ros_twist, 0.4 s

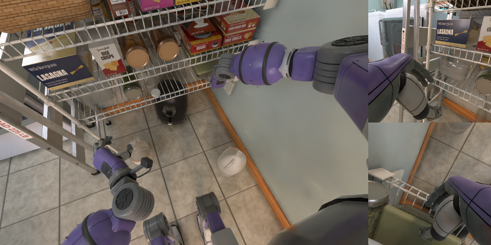R 652 -363 591, 90 -21 -37, -38 0 -93, 42, tips 15 18 124, 23 75 125, 7 75 126, -10 40 66. L 420 120 652, 68 -18 -71, -52 -80 -30, 50, tips 15 -14 124, 24 -79 125, 7 -79 126, -10 -40 66. Camera 188 -23 1125, 44 -16 -89, -35 -94 0

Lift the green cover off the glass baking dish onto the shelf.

right_twist: {linear: {x: 0.054, y: 0.002, z: -0.035}, angular: {x: 0.01, y: 0.02, z: 0.00}}
right_gripper: {position: 0.042}
right_thumb: {thumb_x: 0.000, thumb_y: 0.000, thumb_z: 0.000}
right_index: {index_x: 0.000, index_y: 0.000, index_z: 0.000}
right_middle: {middle_x: 0.000, middle_y: 0.000, middle_z: 0.000}
right_ring: {ring_x: 0.000, ring_y: 0.000, ring_z: 0.000}
left_twist: {linear: {x: 0.000, y: 0.000, z: 0.000}, angular: {x: 0.00, y: 0.00, z: 0.00}}
left_gripper: {position: 0.051}
left_thumb: {thumb_x: 0.000, thumb_y: 0.000, thumb_z: 0.000}
left_index: {index_x: 0.000, index_y: 0.000, index_z: 0.000}
left_middle: {middle_x: 0.000, middle_y: 0.000, middle_z: 0.000}
left_ring: {ring_x: 0.000, ring_y: 0.000, ring_z: 0.000}
